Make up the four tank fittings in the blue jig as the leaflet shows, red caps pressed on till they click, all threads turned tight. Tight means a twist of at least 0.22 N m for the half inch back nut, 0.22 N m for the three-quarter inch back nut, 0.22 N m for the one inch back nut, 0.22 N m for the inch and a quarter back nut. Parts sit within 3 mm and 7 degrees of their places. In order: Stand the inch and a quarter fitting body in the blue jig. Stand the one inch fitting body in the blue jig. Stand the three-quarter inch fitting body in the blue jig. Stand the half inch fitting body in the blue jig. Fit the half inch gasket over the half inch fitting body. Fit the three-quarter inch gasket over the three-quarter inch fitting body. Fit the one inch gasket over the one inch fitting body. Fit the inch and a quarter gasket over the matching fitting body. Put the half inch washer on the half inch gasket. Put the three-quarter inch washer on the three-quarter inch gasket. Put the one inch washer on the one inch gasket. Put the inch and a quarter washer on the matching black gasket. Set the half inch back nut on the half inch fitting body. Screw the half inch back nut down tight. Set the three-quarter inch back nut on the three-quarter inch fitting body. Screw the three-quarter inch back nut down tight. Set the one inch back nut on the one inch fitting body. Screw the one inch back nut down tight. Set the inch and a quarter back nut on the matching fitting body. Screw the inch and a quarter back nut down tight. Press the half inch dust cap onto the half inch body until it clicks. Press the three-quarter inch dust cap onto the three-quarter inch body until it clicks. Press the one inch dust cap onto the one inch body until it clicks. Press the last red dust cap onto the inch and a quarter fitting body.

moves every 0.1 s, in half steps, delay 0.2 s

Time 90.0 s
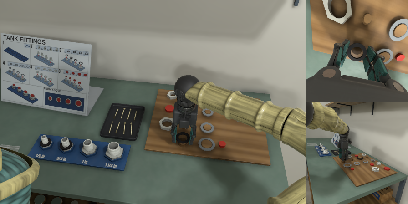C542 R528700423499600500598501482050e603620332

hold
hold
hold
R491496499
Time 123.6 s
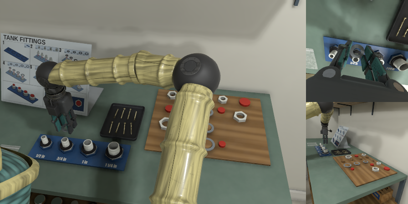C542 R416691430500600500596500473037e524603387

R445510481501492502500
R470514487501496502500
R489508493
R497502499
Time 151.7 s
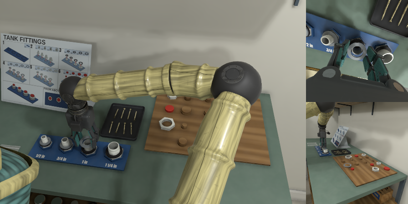C542 R440695416500600500599500483050e548604378

R500510500
R500510500
R500508500
R500508500
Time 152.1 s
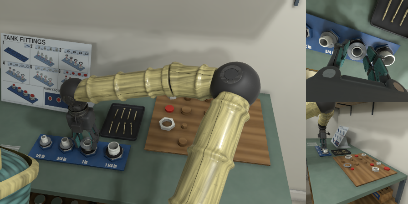C542 R440697417500600500599500483050e548604378

R500508500e501510504
R500510500
R500510500
R497508499
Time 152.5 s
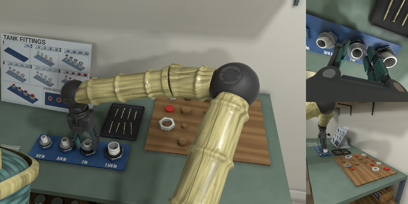C542 R440699417500600500599500483050e548606379

R497508499
R500510500
R500508500500500500514
hold
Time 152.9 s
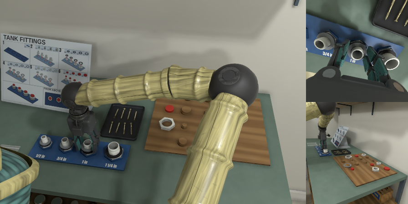C542 R440701417500600500599500483050e547606379

hold
hold
hold
hold
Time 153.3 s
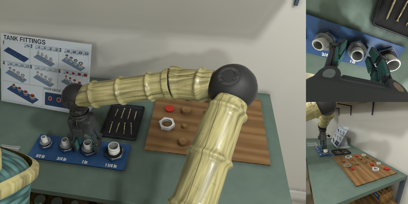C542 R440702417500600500599500483064e547607380

R500486500
R502470499500500500512e508494493
R511450501500502500500
R526438502500506500500
R558450501500514500500e551478457
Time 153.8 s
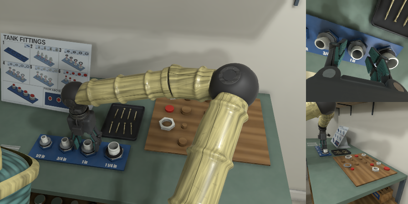C542 R440699417500600500599500483066e548606379

R589472501500522500500e575494449
R609490503500526500500e584502443
R611496504500528500500e582506442
R607498503500528500500e577510442
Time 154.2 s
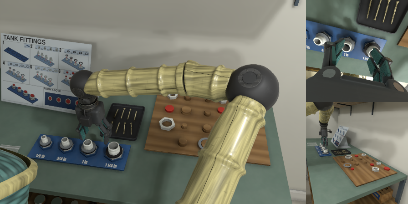C542 R452689417500600500596500473076e559602370

R608498505499528498500e574510438
R609498505499528498500e570512438
R609498505499528498500e567514437
R609498505499526498500e564516435
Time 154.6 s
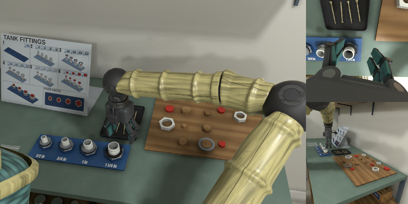C542 R476688418499600500589501454076e576604357

R609502503499526498500e561522437
R609506503499524498500e557524438
R609510505500520500500e553528439
R609516505500516500500e549530441
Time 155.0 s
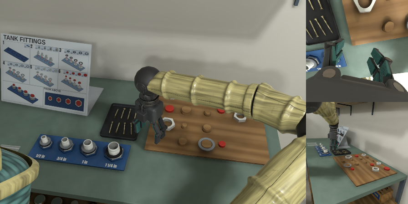C542 R500688418500600500577500437076e591608343

R609522505501514497500e546534444
R608528505501512497500e541536448
R603532505499508498500e538538451
R594532503499506498500e531536460
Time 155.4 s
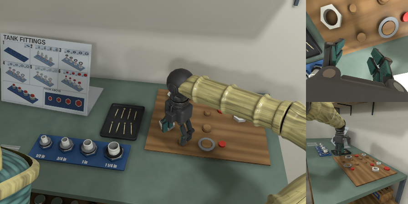C542 R524692419499600500568501427076e602615329

R580530504e524530466
R556522502
R532514502
R513504502
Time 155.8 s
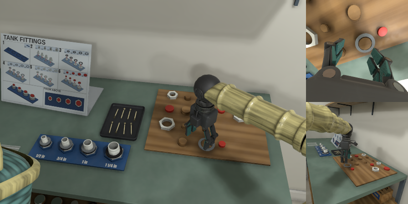C542 R545699420499600500565500424076e609623320

hold
hold
hold
hold
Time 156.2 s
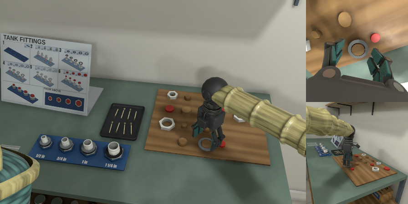C542 R550701420500600500565500424076e610624318

hold
R501508496
R502518495
R501522496
R499520498
hold
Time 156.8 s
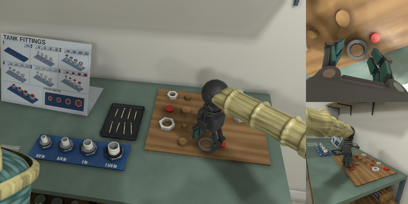C542 R550703419500600500565500424076e611625318

hold
R498498501500500500478
hold
hold
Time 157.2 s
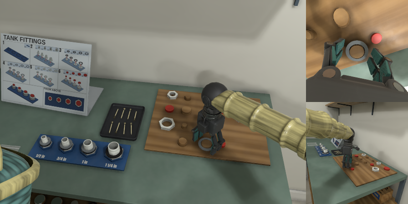C542 R550705419500600500565500424076e611626318

R499500498
hold
hold
hold
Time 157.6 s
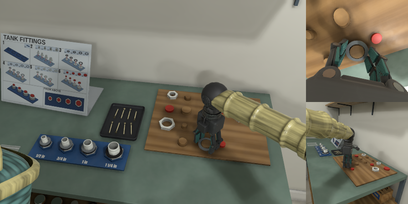C542 R550705419500600500565500424060e611626318

R498488501
R496474499
R480456498500496500500e496490501
R458450495500490500500
R428464493500482500500
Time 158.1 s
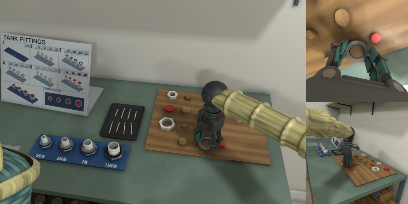C542 R550703419500600500565500424060e611625318

R404480491500478500500e474472541
R393488490500476500500e469474551
R392490488498476501500e464472555
R392490487498474501500e460472556
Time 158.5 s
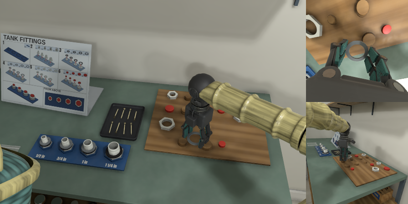C542 R536695418500600500573500432060e607620323

R390492489501474502500e458474557
R390492489501476502500e454474558
R392492489501476502500e452474557
R392492488501474502500e443478562
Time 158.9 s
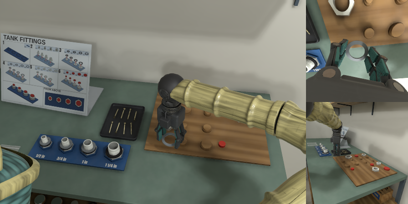C542 R512693415501600500585500447060e598613335

R393494490498474501500e441478563
R393496490498476501500e437480564
R393498490501476502500e436482560
R404502491501478502500e440486554
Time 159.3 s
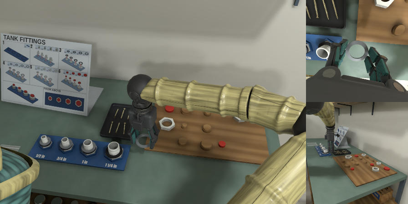C542 R489691413501600500593499464060e586608348

R419506492501480502500e446492546
R446510496501486502500e462496532
R469512496e479504520
R489506498500498500500
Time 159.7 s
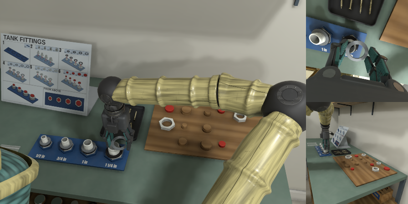C542 R468692411500600500598500480060e573604361

R497502499
hold
hold
hold
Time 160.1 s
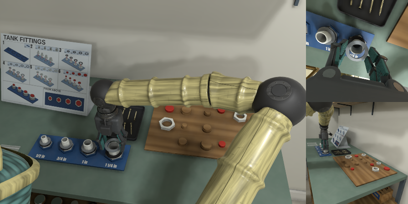C542 R464693411500600500599500483060e570604363

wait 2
R499502503
R498506505
R498508507
R500508506
R499508504
R498510501
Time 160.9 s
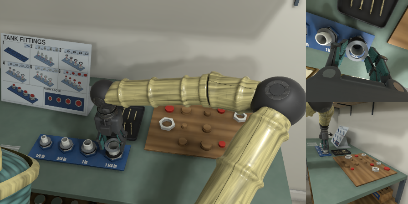C542 R464695412500600500599500483060e569605364

R500510500
R500510500
R500510500
R499510498
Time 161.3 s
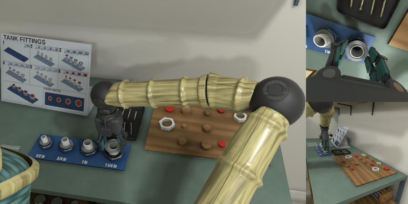C542 R464697412501600500599500483060e569605365

R499508498
R498508501
R498510501e504512505
R500510500e506512504
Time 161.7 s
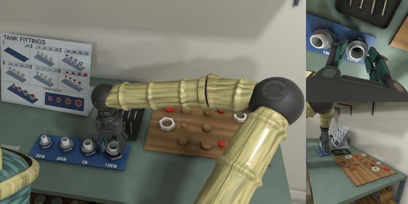C542 R464699412500600500599500483060e569606365

R500508500
R500508500
R498508501500500500513
R500504500
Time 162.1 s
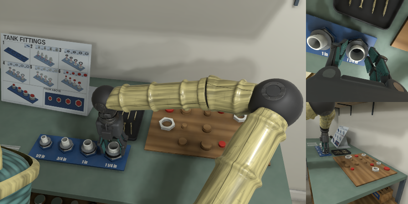C542 R464701412500600500599500483060e569608366

hold
hold
hold
hold
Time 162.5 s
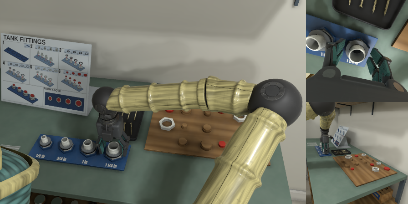C542 R464702412500600500599500483073e569608366

R500488500
R500472500500500500479
R508450504e511484482
R519438512500502500500e519484475
R548450530500504500500e531494468
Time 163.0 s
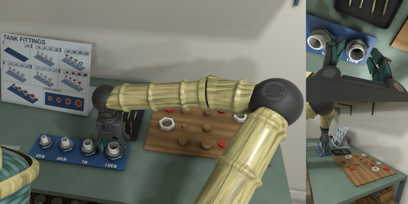C542 R464699412500600500599500483072e569607366

R576472548500508500500e541506467
R592488557500510500500e546516467
R594496558500510500500e543520470
R594498557500508500500e537522472
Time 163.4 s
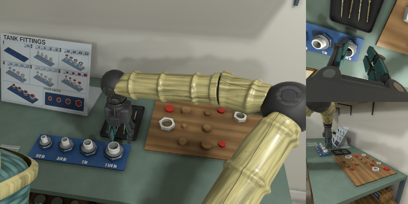C542 R474689418500600500598500480052e575606359

R592498557500508500500e532520476
R592498559499510498500e527518480
R594500558501510497500e524518483
R594500558501510497500e521518487
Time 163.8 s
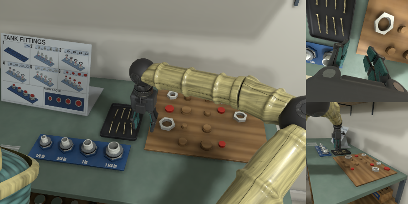C542 R495688431499600500596501473052e584610353

R594498558502508499500e518518490
R592498559502508499500e513516494
R592500559501510497500e508512497
R592500559501510497500e505514502
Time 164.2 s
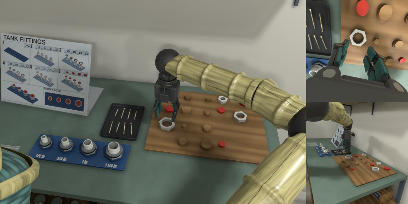C542 R516688443499600500594501466052e589615350

R592504559502508499500e504516505
R594508558502508499500e501518510
R595512560501506497500e496518514
R592516559501506497500e494522519
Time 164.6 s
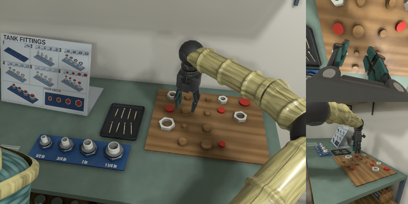C542 R536688456499600500592501460052e591618350

R590522558e491526524
R590526558502504499500e489528529
R587530557e485530535
R577532552501502497500e482530534
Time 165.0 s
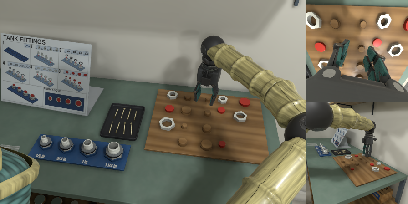C542 R557692468499600500590500456052e590623353

R566530545
R545522533
R526512521
R510506509
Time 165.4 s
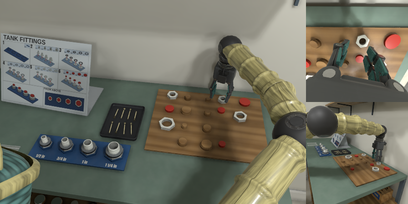C542 R575698479499600499589500455052e586630360

hold
hold
hold
hold
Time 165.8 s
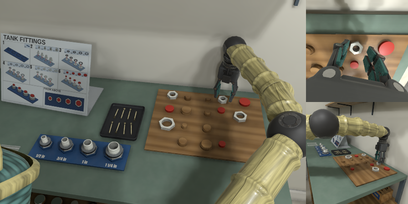C542 R579700482500600500589500455052e584631362

hold
hold
R497498499
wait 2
R498510501
R496520501
